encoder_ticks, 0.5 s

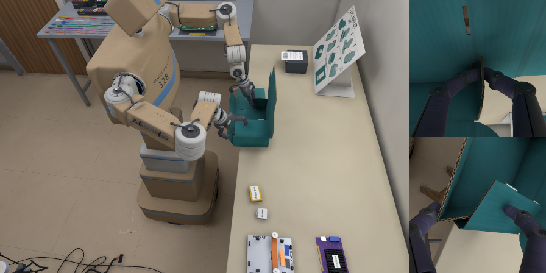R joints 88 31 -98 122 -61 -31 144, 403 -109 884, 41 33 -85, 77 37 51, 87, tips 0 -59 146, 0 45 146. L joints 93 6 -112 87 -66 -20 82, 474 106 836, 38 2 -92, -2 100 1, 0, tips 0 12 145, 0 -2 142. Torso joints 484. Base. Camera 471 -892 1822, -17 61 -78, 98 16 -9
3048,2406,934,3431,1358,1692,3691,87,0,-59,146,0,45,146,3109,2114,774,3037,1300,1825,2980,0,0,12,145,0,-2,142,484,0,0,2048

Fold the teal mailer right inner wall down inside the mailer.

3060,2369,929,3396,1327,1731,3685,36,0,-31,145,0,13,140,3105,2115,773,3031,1305,1830,2974,0,0,-7,135,0,17,132,484,0,0,2048
